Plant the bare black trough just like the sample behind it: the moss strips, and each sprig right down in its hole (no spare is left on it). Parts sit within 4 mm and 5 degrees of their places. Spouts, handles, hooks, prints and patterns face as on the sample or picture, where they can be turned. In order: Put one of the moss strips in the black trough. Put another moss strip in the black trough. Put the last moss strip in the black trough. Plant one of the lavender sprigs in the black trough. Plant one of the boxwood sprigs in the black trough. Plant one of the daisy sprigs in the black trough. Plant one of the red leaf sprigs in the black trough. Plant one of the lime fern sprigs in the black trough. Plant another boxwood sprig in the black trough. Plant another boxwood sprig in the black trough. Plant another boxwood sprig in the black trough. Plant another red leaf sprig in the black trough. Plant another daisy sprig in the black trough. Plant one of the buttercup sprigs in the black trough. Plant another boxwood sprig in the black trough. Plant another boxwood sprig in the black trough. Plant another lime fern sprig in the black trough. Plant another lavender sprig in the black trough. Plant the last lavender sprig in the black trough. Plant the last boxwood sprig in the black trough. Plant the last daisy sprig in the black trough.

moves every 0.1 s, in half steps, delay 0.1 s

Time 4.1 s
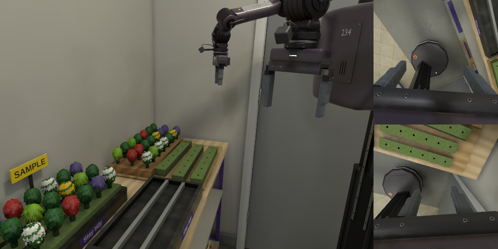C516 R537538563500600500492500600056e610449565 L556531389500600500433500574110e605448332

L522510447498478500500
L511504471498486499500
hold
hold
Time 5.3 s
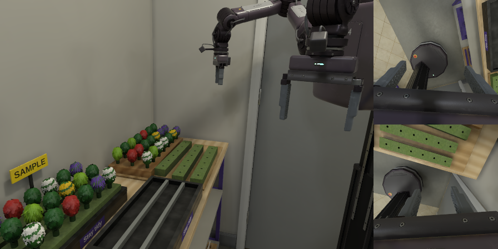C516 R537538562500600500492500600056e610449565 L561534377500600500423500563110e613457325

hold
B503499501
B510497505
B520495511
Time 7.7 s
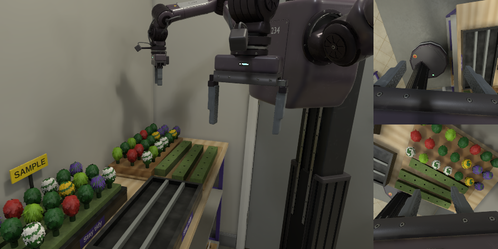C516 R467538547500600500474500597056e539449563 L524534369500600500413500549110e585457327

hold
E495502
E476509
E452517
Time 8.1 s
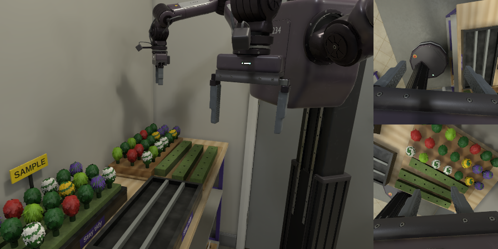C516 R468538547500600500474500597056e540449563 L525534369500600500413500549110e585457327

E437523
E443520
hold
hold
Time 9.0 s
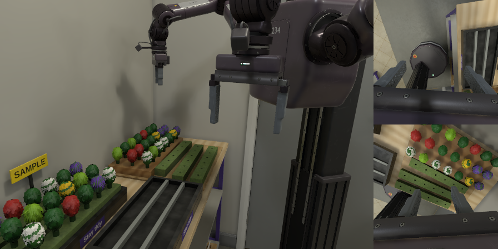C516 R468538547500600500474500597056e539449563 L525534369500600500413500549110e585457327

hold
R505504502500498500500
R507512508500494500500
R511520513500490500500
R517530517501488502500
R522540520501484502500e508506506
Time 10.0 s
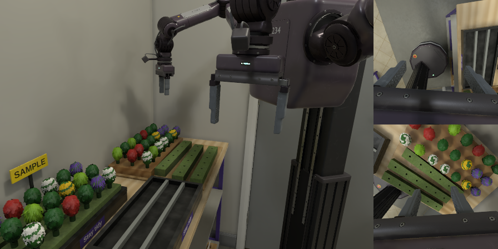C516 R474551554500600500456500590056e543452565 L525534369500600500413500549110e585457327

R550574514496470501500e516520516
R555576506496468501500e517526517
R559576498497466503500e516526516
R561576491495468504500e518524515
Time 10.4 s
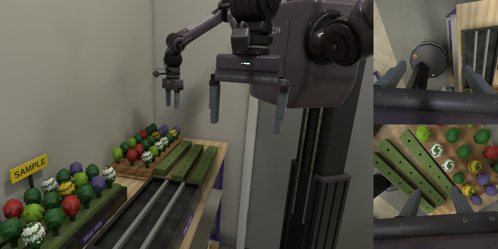C516 R484568557499600497437502577056e547456568 L525534369500600500413500549110e585457327

R564572484493468505500e515526514
R566568477493468505500e517526513
R566564470493470505500e515526512
R564558465493472505500e512526511
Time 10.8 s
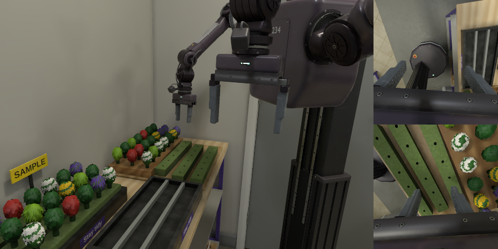C516 R498584554497600492419502559056e551461571 L525534369500600500413500549110e585457327

R561550462493476505500e510524509
R556544461493478505500e510522509
R552538462493480505500e509522507
R547530464495482504500e509516507
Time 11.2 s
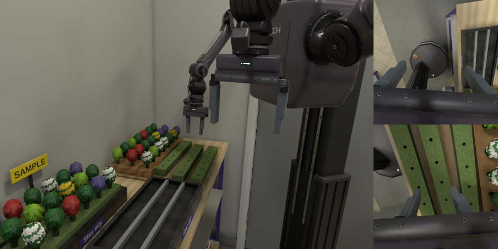C516 R511596546496599486409502542056e553466574 L525534369500600500413500549110e585457327

R541522466497484503500e506516506
R534516471497488503500e506512504
R527514475497492503500e503510503
R522508484499494503500e503508501
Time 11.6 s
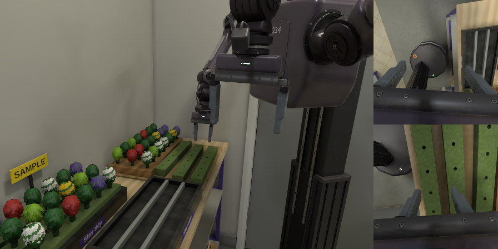C516 R519602539495598482405501531056e555470575 L525534369500600500413500549110e585457327

R514504491499496503500
hold
hold
hold
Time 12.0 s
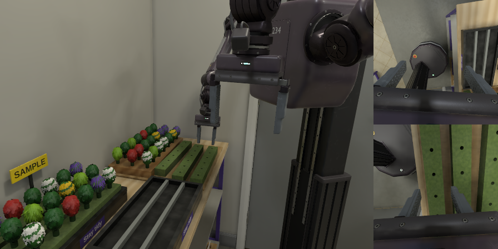C516 R522604536494598481404500528056e555471575 L525534369500600500413500549110e585457327

hold
hold
R500500500
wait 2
R505520502
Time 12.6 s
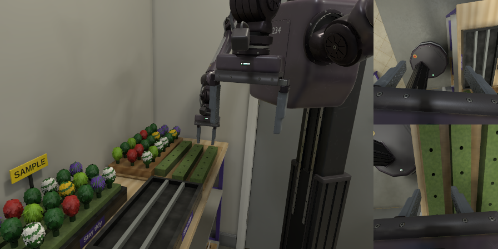C516 R522604536494598481404500528056e555471575 L525534369500600500413500549110e585457327

R510542505
R510554503
R507558502
R504558501502500499500
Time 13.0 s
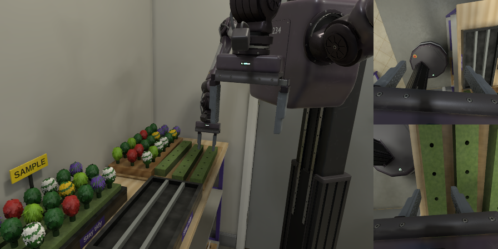C516 R523613537494598481404500528056e550476576 L525534369500600500413500549110e585457327

R502556499
R502548499500500500500
R504536499
R504520499
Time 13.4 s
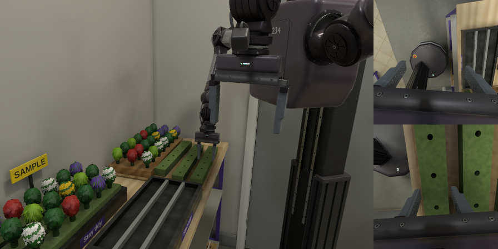C516 R523624537495598481404500528056e542486576 L525534369500600500413500549110e585457327

hold
hold
hold
R502498499500500500488
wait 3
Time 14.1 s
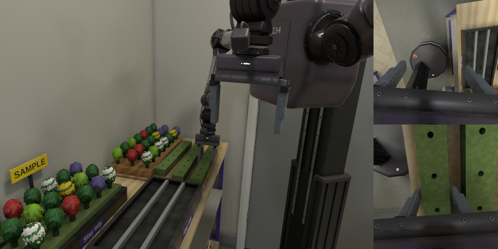C516 R523627537495598481404500528056e541489576 L525534369500600500413500549110e585457327

hold
hold
R502482499
R502454499500500500491
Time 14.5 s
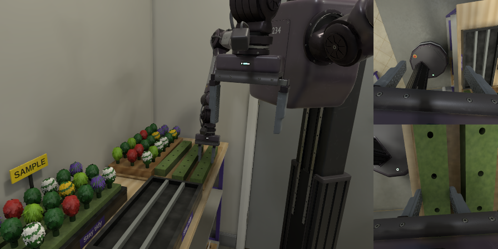C516 R523627537495598481404500528049e541489576 L525534369500600500413500549110e585457327

R494432489
R485424469
R468438446
R454466425
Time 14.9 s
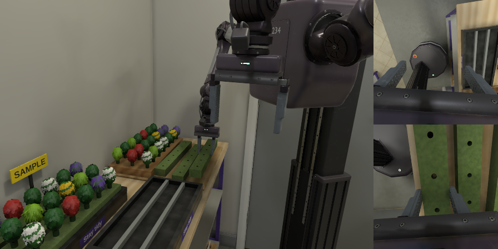C516 R522614534495598481404500528049e547479576 L525534369500600500413500549110e585457327

R445488411
R442498408
R444500407
R444498407
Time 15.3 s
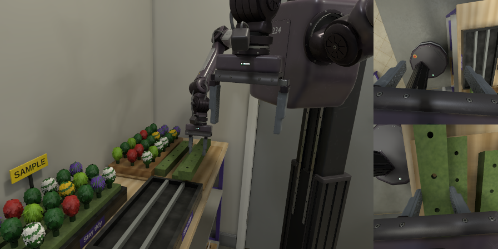C516 R510610516495598481404501528049e540488576 L524534369500600500413500549110e585457327

R446496409
R446496407e421562458
R444498407501500502500
R442498408
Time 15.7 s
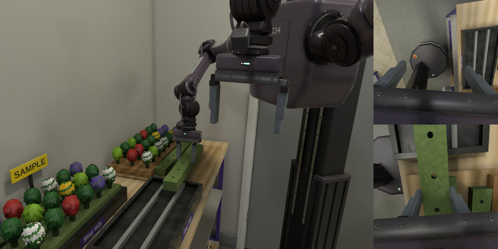C516 R499610498495598481404501528049e524503569 L525534369500600500413500549110e585457327

R444498409
R444498409
R444498409
R446498409
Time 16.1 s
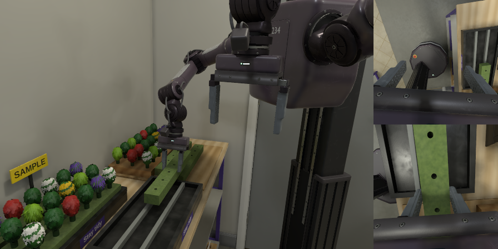C516 R484610476495598482404500528049e508514555 L525534369500600500413500549110e585457327

R446496409e444522414
R445496411e449516410
R443498412e456514407
R445502411e464512405
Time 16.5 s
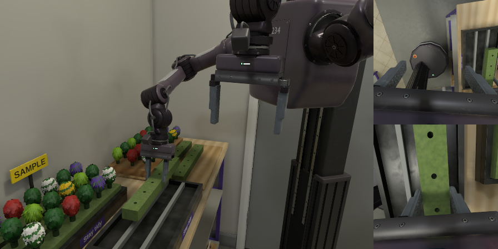C516 R473610458495598482404500528049e496520536 L525534369500600500413500549110e585457327

R454506423e474508414
R467512444
R480512469
R492506490
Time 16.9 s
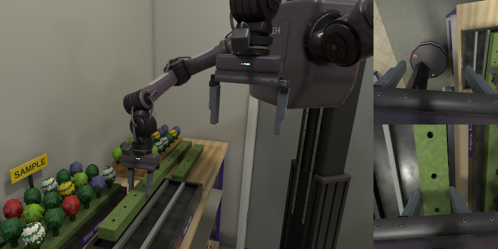C516 R461612438495598482404500528049e490522518 L525534368500600500413500549110e585457327

hold
hold
hold
hold
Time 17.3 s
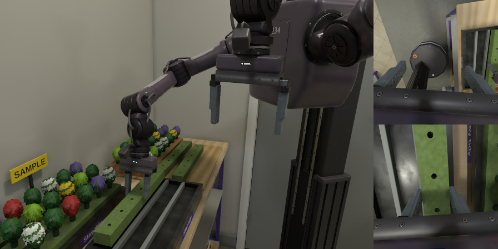C516 R460613437494598481404500528049e490522516 L525534369500600500413500549110e585457327

hold
R499500503498502501500
R498502505
R499502504
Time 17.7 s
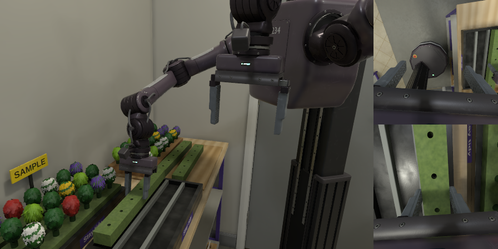C516 R460613437494598481404500528049e490522516 L525534369500600500413500549110e585457327

R501504504
R503506501
R503508501
R503510501
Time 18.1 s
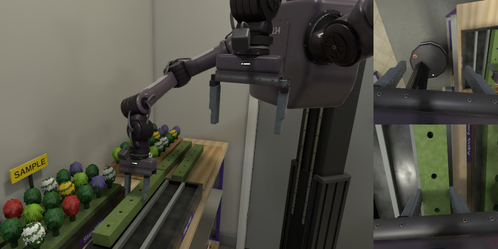C516 R459614437494598481404500528049e490523516 L525534369500600500413500549110e585457327

R501510502
R501508502
R503508503
R503510503
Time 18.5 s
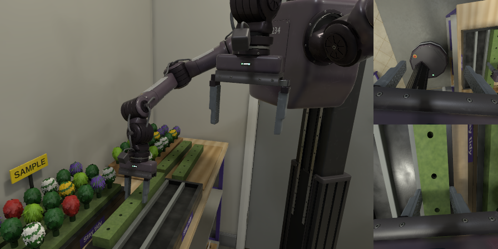C516 R459617437494598481404500528049e491524515 L525534369500600500413500549110e585457327

R501510502
R501508502
R503508501
hold
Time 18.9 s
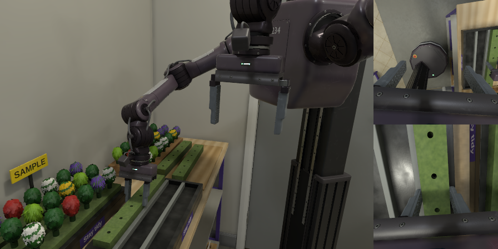C516 R459620437494598481404500528049e491525515 L525534369500600500413500549110e585457327

hold
hold
R501498502
hold
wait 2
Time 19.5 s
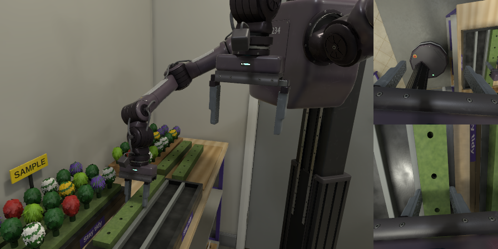C516 R459620437494598481404500528049e491525515 L525534369500600500413500549110e585457327

R503498501500500500510
R503498501500500500507
hold
hold
R501490504
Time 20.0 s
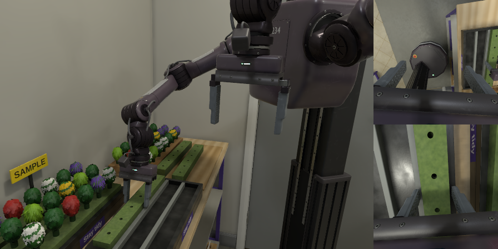C516 R459620437494598481404500529059e491525514 L525534369500600500413500549110e585457327

R501466504
R505444513
R517436536
R529442564
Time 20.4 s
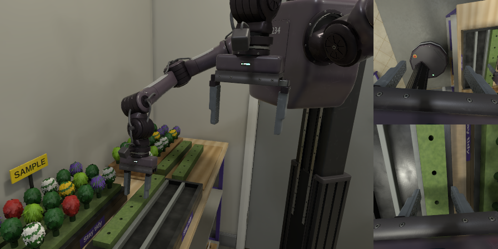C516 R460611439494598481404500529056e490523517 L525534368500600500413500549110e585457327

R536460583
R539480592
R542492595
R542498595
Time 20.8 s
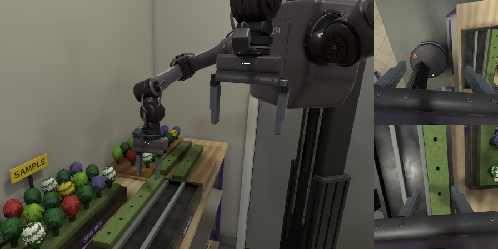C516 R468604457494598481404500529056e495518536 L525534369500600500413500549110e585457327

R542500595e548470581
R542500595
R542500593
R542502595
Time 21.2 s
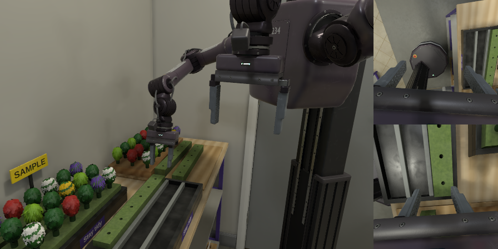C516 R477604478494598481404500529056e506512554 L525534369500600500413500549110e585457327

R542502595
R544500595
R542500593
R542500593
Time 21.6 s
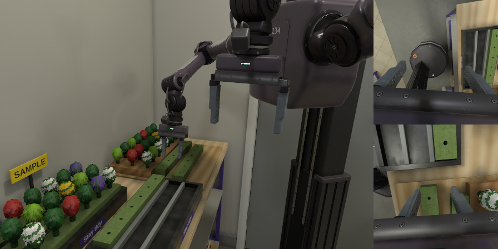C516 R486604499494598481404500529056e522503568 L525534369500600500413500549110e585457327

R542500593
R542500593
R542500593
R542500593
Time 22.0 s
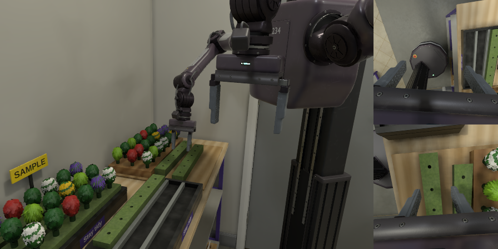C516 R495604520494598481404500528056e537491575 L525534369500600500413500549110e585457327

R541500592
R538500584e546462503
R532500565
R520500544501500502500
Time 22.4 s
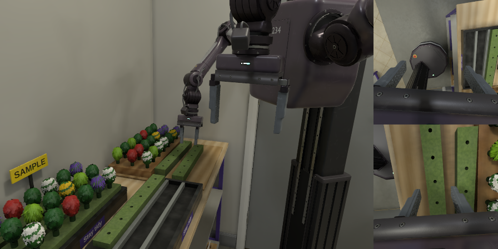C516 R503604539494598481404500529056e549480577 L525534369500600500413500549110e585457327

R512500521
hold
hold
hold
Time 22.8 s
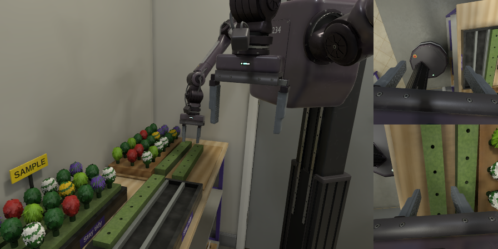C516 R505605543494598481404499528056e552477576 L525534369500600500413500549110e585457327

R501520497
R501542496
R503552497
R501554497
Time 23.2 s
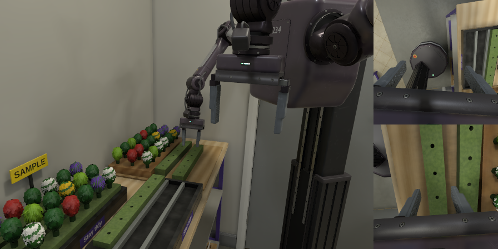C516 R505611543494598481404500528056e548480577 L525534369500600500413500549110e585457327

R502556499500498500500
R502554499
R502546499
R502534499
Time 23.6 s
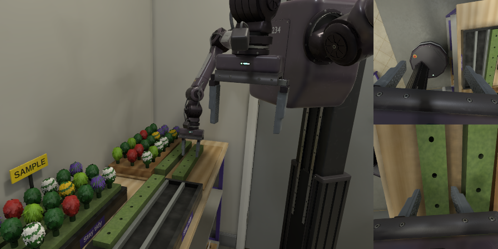C516 R505623543494598481404500528056e541488576 L525534369500600500413500549110e585457327

R504516499
hold
R502498499
hold
R502498499502500499488
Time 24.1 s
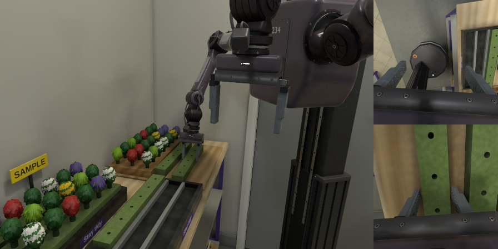C516 R505627543494598481404500528056e538491575 L525534369500600500413500549110e585457327

hold
hold
hold
hold
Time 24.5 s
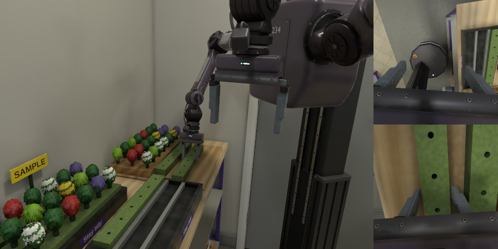C516 R505627543495598482404500528056e538491575 L525534369500600500413500549110e585457327

hold
R502494499
R502470499498500501491
R501440496
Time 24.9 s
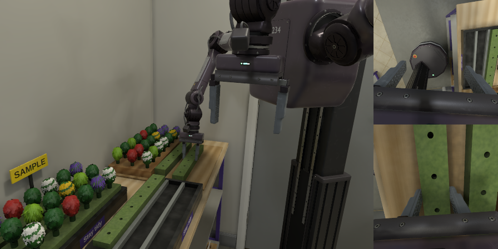C516 R505626543495598482404500528049e538491575 L525534369500600500413500549110e585457327

R498418484
R492412465
R485436435
R478468408
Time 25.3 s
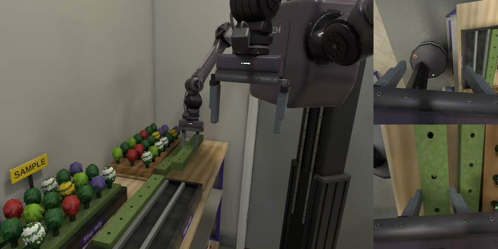C516 R503609537494598481404500528049e546482576 L525534369500600500413500549110e585457327

R471490396
R471496394
R473498395
R475498394
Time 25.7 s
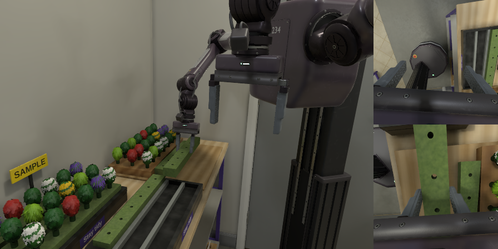C516 R497607515495598481404500528049e538490575 L524534369500600500413500549110e585457327

R475498394
R475498394500502500500e421558456
R475498394e419556446
R471498396
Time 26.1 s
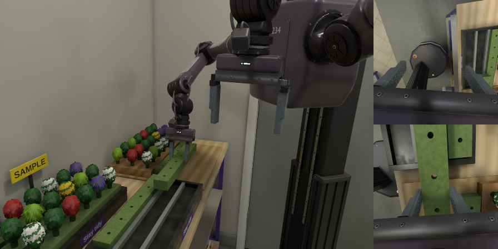C516 R491607492494598481404500529049e522503568 L525534369500600500413500549110e585457327

R475498394
R476498396
R474496397
R474496397
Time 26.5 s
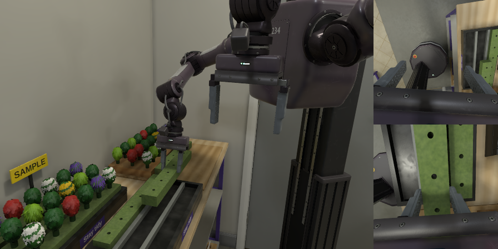C516 R485607468495598481404500529049e506515553 L525534369500600500413500549110e585457327

R476498396e447526404
R476498396e452518400
R474500397
R477506404
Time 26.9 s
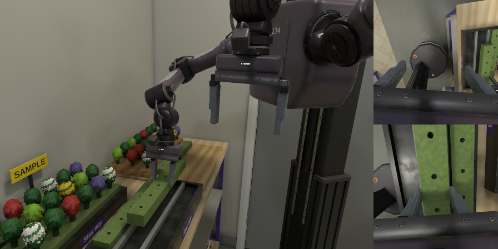C516 R479607445495598481404500529049e494521532 L525534369500600500413500549110e585457327

R485522433
R492534465
R497524491
R501506502
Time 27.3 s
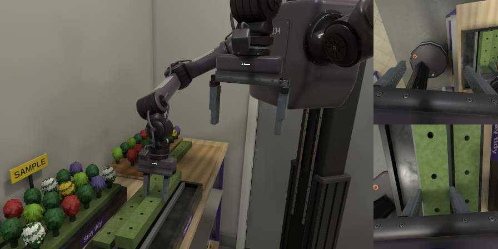C516 R475612432495598482404500528049e491525516 L525534368500600500413500549110e585457327

hold
hold
hold
hold
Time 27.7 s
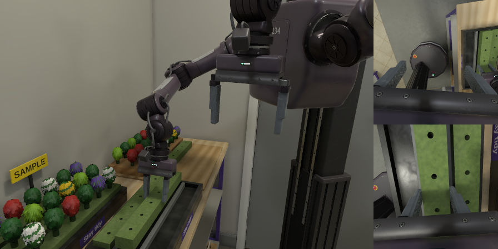C516 R475613432494598481404500529049e491525516 L525534369500600500413500549110e585457327

R501500504
R502506506
R502510506498498501500
R501508504
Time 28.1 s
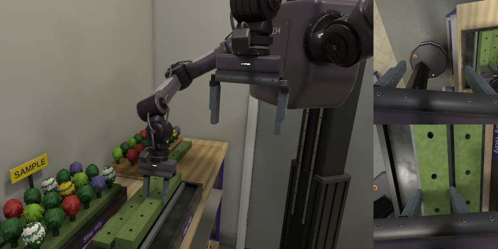C516 R475614432495598481404500528049e492526516 L525534369500600500413500549110e585457327

R501508502
R502510499
R502510499
R501510502
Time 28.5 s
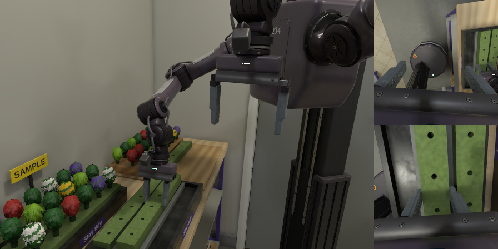C516 R475616432494598481404500528049e492527516 L525534369500600500413500549110e585457327

R501508504
R503508503
R503510503
R501510504
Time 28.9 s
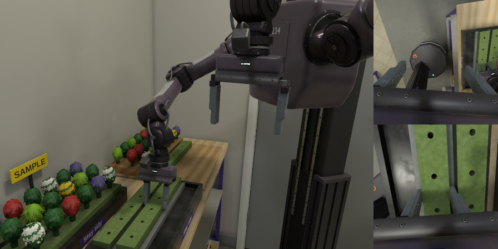C516 R475619432494598480404500528049e493528516 L525534369500600500413500549110e585457327

R501506502
hold
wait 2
R501498502
hold
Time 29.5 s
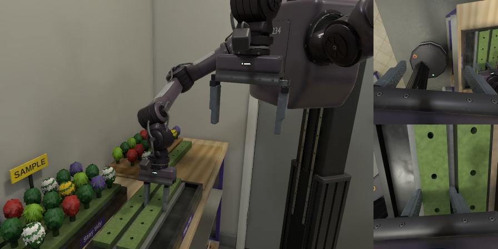C516 R475620432494598481404500528049e493528516 L525534369500600500413500549110e585457327

hold
hold
R501500502500500500510
R501500502500500500507
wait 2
R503490501
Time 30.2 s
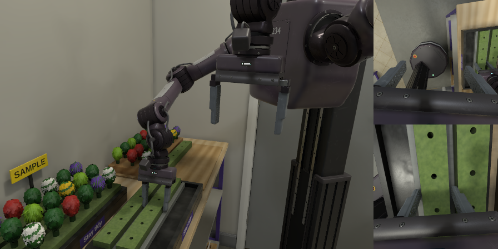C516 R475620432494598481404500528059e493528516 L525534369500600500413500549110e585457327

R503464503
R503440514
R505434545
R508442578
